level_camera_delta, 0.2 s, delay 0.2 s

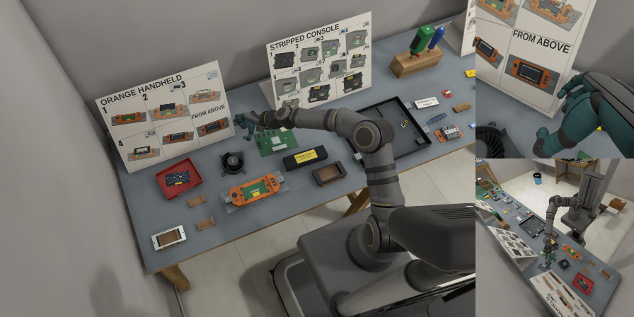R -5 1181 713, -52 80 -30, -49 1 87, 34, tips 13 7 93, 13 72 94, 5 36 62. Base. Camera 1244, -1 89 46, 100 1 0

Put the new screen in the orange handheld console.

R530523588502489498501t500500500i500501500m500500500 B500500500
